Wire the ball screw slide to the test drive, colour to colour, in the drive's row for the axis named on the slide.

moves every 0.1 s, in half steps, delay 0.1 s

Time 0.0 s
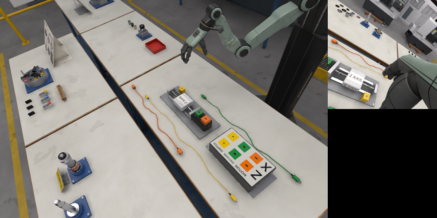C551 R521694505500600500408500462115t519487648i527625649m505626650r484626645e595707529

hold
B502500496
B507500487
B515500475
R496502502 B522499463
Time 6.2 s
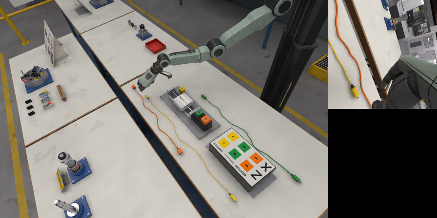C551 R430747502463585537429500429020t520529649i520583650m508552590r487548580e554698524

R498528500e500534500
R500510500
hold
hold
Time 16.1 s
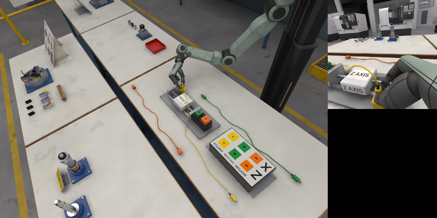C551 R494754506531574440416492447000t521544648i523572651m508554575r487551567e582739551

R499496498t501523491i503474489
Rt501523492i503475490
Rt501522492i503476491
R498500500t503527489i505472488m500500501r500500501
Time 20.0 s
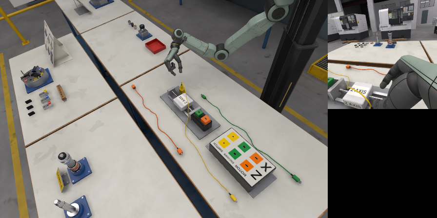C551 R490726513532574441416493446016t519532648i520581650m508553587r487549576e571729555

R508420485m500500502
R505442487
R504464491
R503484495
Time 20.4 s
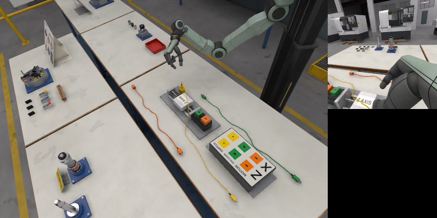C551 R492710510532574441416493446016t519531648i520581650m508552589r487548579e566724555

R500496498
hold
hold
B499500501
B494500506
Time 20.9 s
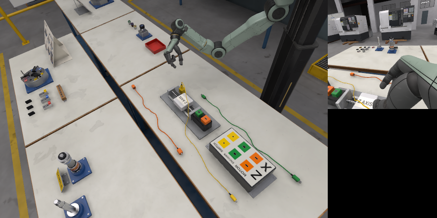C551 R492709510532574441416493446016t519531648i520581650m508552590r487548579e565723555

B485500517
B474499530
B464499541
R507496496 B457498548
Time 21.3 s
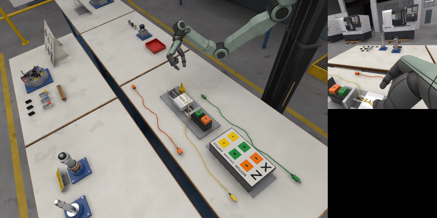C551 R499709502535574442419493442016t519531648i520581650m508552590r487548579e571723550

R505498497 B451497555
B447497558
B446497558
B447497558
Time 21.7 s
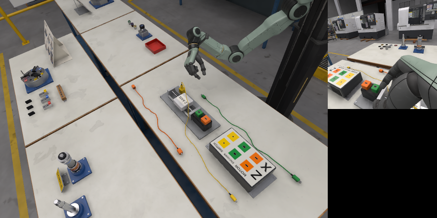C551 R530709477544574449429493430016t519531648i520581650m508552590r487548579e593723536

B451497554
B456498547
B463498538
R496500502 B473499529
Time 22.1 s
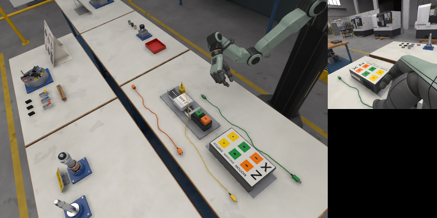C551 R566709457552574457442493419016t519531648i520581650m508552590r487548579e617723526

R496500502 B483499518
R492502504 B494499508
B504499507
B515500516
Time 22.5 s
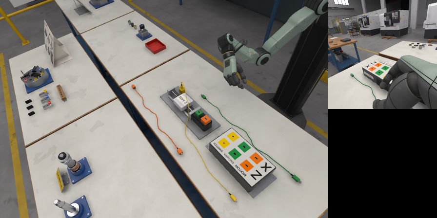C551 R580708452554574460448493415016t519531648i520581650m508552590r487548579e627723524

R498504496 B525500530
R499504492 B535501541
B542501550
R500502494 B547502556
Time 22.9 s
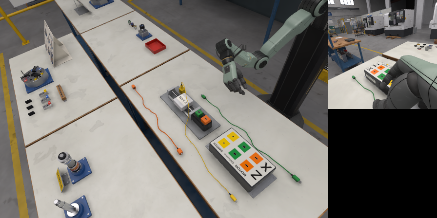C551 R579709438557574464454493412016t519531648i520581650m508552590r487548579e620723513

B550503560
B552503562
B551503558
B548503555
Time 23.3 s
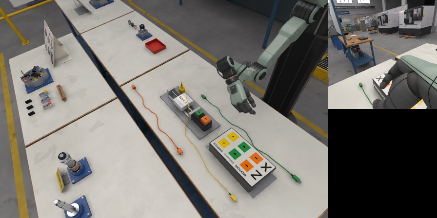C551 R583709404563574475471493405016t519531648i520581650m508552590r487548579e610723485

B543502550
B536502541
B527501531
R502498504 B518501519
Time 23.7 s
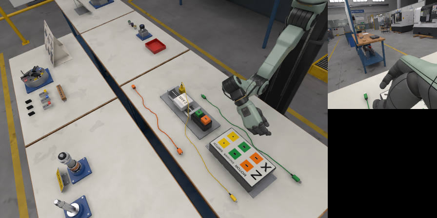C551 R591709375566574486486493401016t519531648i520581650m508552590r487548579e606723460

R498496505 B508501508
hold
R501496506
hold
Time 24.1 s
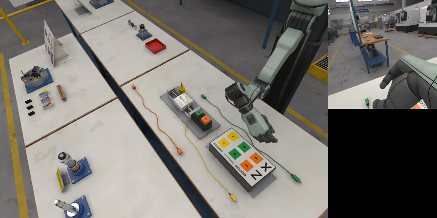C551 R594709368566574488490493401016t519531648i520581650m508552590r487548579e605723454

hold
hold
hold
hold
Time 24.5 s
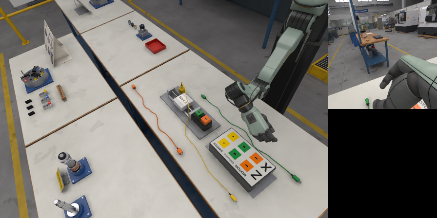C551 R593709369566574488489493401016t519531648i520581650m508552590r487548579e605723454

hold
hold
B500500500 E499500
E483503
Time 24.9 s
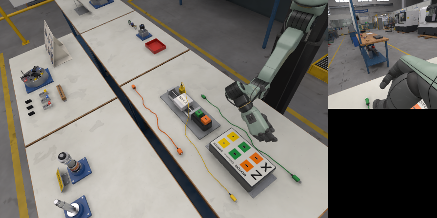C551 R594709369566574488489493401016t519531648i520581650m508552590r487548579e605723454

E456507
E429512
E417513
E427512
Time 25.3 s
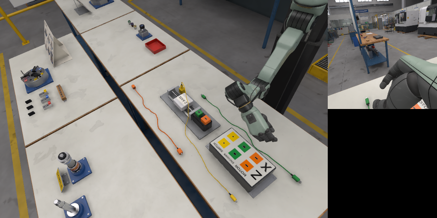C551 R594709369566574488489493401016t519531648i520581650m508552590r487548579e605723454

hold
hold
hold
hold
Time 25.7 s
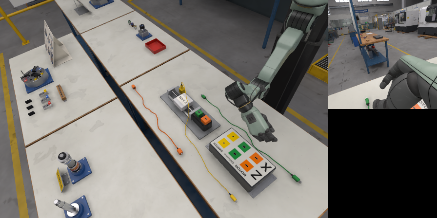C551 R593709369566574488489493401016t519531648i520581650m508552590r487548579e605723454

hold
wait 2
R503504500500506500500t500498500i499502500
R508510497501512499500
R519520493501520499500
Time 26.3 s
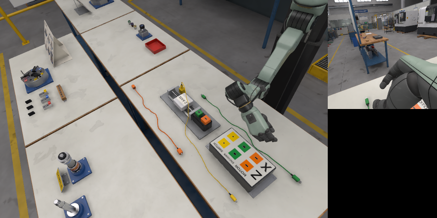C551 R594709369566574486487493401016t519531648i520581650m508552590r487548579e605724454

R529532488501528499500i500501500
R540544485501534496500
R546550482501536496500
R548558481501538499500
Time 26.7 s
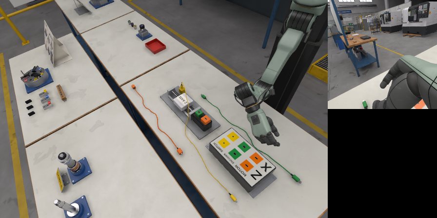C551 R600716366564573474468495406019t519530648i520583650m508553590r487548579e615733459

R550562480501536499500
R550566480501536496500
R550568480501536496500
R548574481501536499500
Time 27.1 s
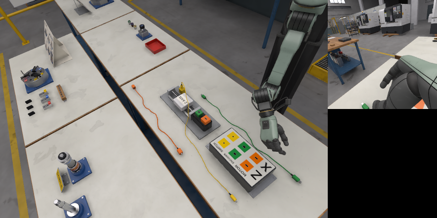C551 R610730361555572458442497419019t519530648i520583650m508553590r487548579e632745467

R546578482501538499500
R540582485500536497500
R532582488500530497500
R519566493501520498500
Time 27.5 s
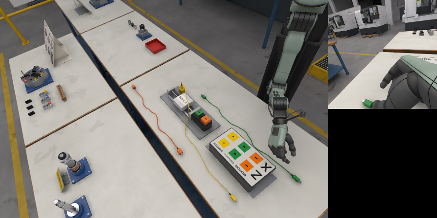C551 R619747356543571445422499438019t519530648i520583650m508553590r487548579e647752477

R505544497501510498500
R500520500
R500506500
hold
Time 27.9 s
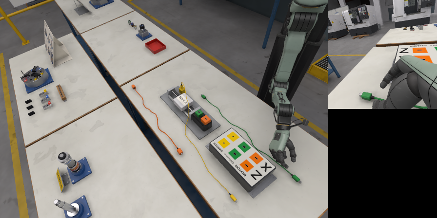C551 R622757355538571441416500446019t519530648i520583650m508553590r487548579e651754482

hold
R504502490
R507506477
R513514461500498500500
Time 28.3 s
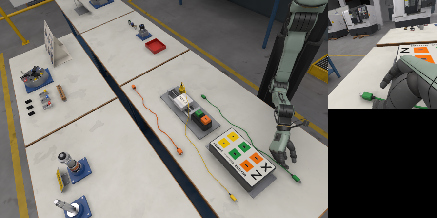C551 R622758353538571441416500446019t519530648i520583650m508553590r487548579e651754481

R517524451
R517534454500498500500
R513540464
R507536480
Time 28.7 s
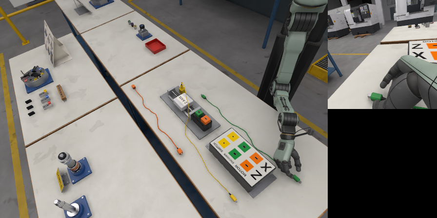C551 R626764344540571442417501444019t519530648i520583650m508553590r487548579e650752475

R502528491499500501500
R501518499
R500510500
hold
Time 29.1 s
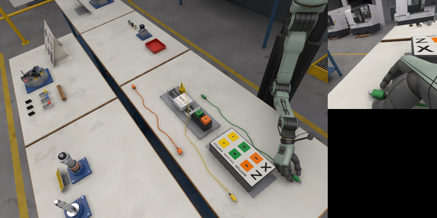C551 R626769342539571441417500444019t520530648i520583650m508553590r487548579e651752475

hold
Rt498499500
hold
Rt498500500i500499500
Rt498504500i500496500
hold
Ri500495500
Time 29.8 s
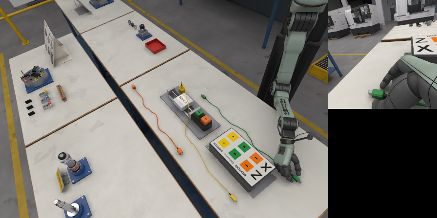C551 R626769342539571441417500444017t521530649i520581650m508553590r487548579e651752475

Rt498504500i500495500
Rt498504500i500495500
Rt498504500i500495500
Rt498505500i501495500
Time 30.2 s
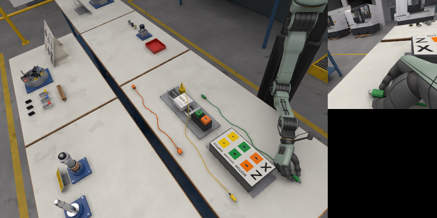C551 R626769342539571441417500444011t521534649i521575650m508553590r487548579e651752475

Rt498505500i501495500
Rt498506500i501495500
Rt497506499
Rt498508498i501493498m500500499
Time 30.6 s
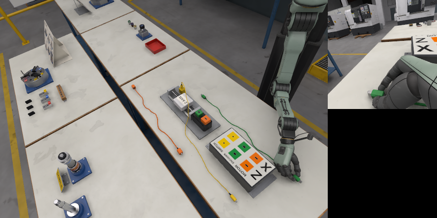C551 R626769342539571441417500444006t522537650i522571651m508553590r487548579e651752475

Rt499515495i502487495m500499496r500500497
Rt499520493i503481492r500500496
Ri503482493m500500496
Rt499520493i503481493m500500496r500500497
Rm500500496r500500497
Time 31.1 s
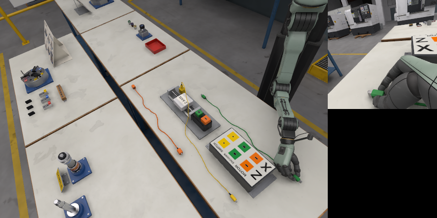C551 R627769342539571441417500444003t522538649i522569650m508552586r487548576e651752475

Rm500500496r500500497
Rt499520494m500500496r500501497
R500502500m500500496r500501497
R500490500
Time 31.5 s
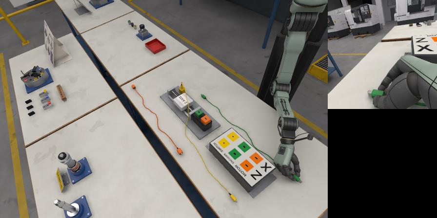C551 R627769341539571441417500444003t522538649i522569650m508552581r487549572e651752475

R500472500m500501497r500501497
R497440500502500501500t500514496i502486495
R493414502507500504500t501509498i502491497m500501498r500501498
R483402504516500512500t501510497i501490497r500502499
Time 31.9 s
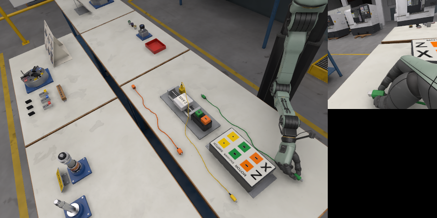C551 R626762341539571442417500444004t520539649i521570650m508553577r487550569e650751473

R473402506525500517500t502513496i502488496
R462414509530500521500t502515496i502486496
R454426513531498522500t502516495i503484494
R449438516532498521500t502518495i503482494
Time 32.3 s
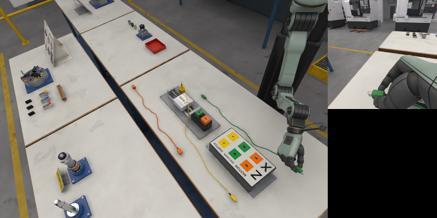C551 R620742344530584454417499445004t520539649i521570650m508554576r487552568e646745459

R444448518532500521500t502520494i503480492
R442456518531500522500
R439464518531500522500
R437472520531500522500i503481493
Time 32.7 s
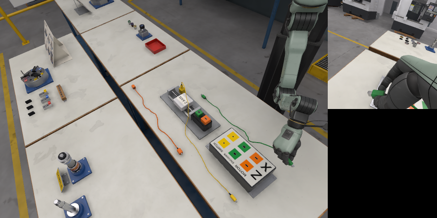C551 R608731348515596476417499444004t520539649i521570650m508554576r487552568e641734445

R437476520530500521500
R437480520530500521500
R437486520531500522500
R437490520531500522500
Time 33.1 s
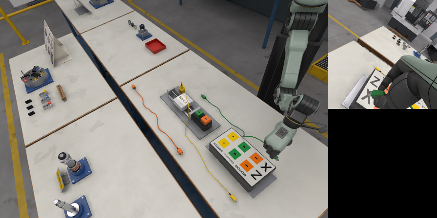C551 R593726354500600498417499444004t521539649i521570650m508554576r487552568e636726436

R439494518530500521500
R439500518530500521500
R440502519530500524500
R444508518530500524500
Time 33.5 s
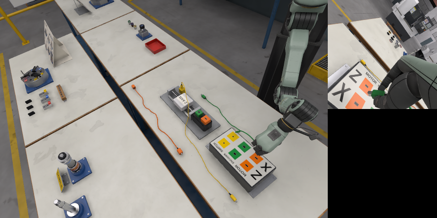C551 R578724359484596522418499443004t521539649i521570650m508554576r487552568e633719432

R447512515528500522500t503520494
R450520514528500522500
R453526514530500521500
R461532511530500521500
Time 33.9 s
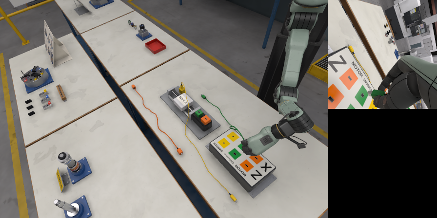C551 R565726364469585543418499443004t521539649i521570650m508554576r487552568e632717430

R472538507525498520500
R483540504515498513500
R493534502508500507500
R497518500t502514496i502486495
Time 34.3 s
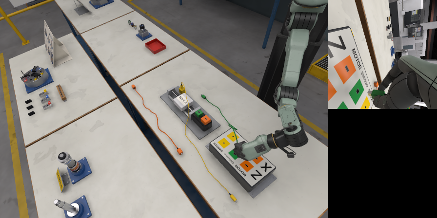C551 R558734366459571558418499443004t521539649i521570650m508554576r487552568e632717430

R500506500t502509498i501491497m500501499
hold
hold
hold
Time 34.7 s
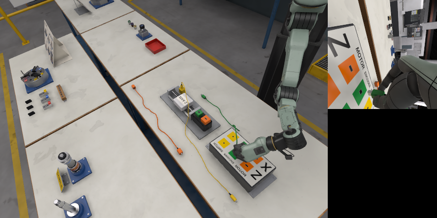C551 R558736366458570559418499443005t522538649i521570650m508554575r487552568e633717430

R500510500503500497500
R500518500505502497500
R497518500505502497500
R499514499
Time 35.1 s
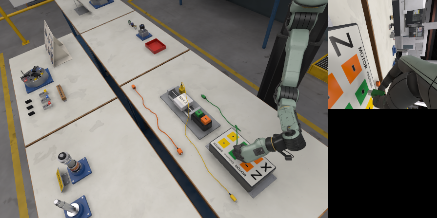C551 R558738367460569560417501444005t522538649i521570650m508555575r487552568e632717430

R500512500
R501510501
R500510500
R500510500
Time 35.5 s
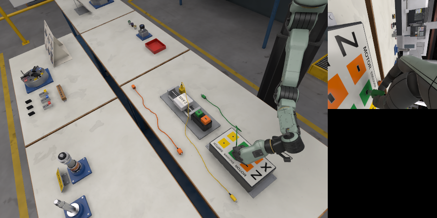C551 R558741367461569561417502444005t522538649i521570650m508555575r487552568e632717430

R500510500
R500510500
Rt502512497i502489497m500499501
Rt502514496i502487496
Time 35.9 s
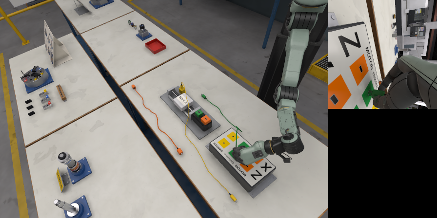C551 R558742366460569561417502444005t521538649i521570650m508555575r487552568e632717430

Rt502515496i502485495
Rt503517495i503483494
Rt503519494i503481493
R502514504496500504500t504529489i505471487m500500501r500499501
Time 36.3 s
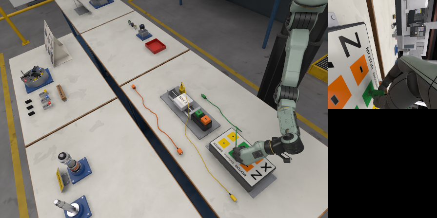C551 R558743366460569561417502444004t521539649i521570650m508554576r487552568e632717430

R506528511492500512500t506542480i509459477
R508532512492500512500t507542480i509458476
Rt505542479i508457476m500500499r500500499
R500524506500500500500
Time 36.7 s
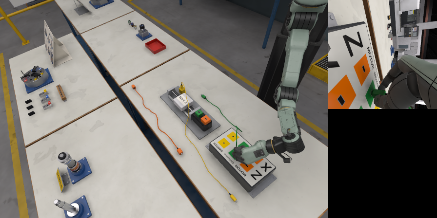C551 R558744367455569557417493444002t520541648i521570650m508554577r487551568e635721433

hold
hold
hold
hold
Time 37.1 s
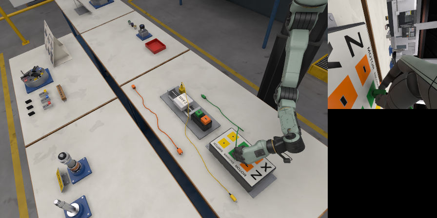C551 R559745367454569556418491444001t518543647i521572651m508554576r487551567e635722434

hold
R502534510499500504500
R505544512495500509500
R504544514498500506500
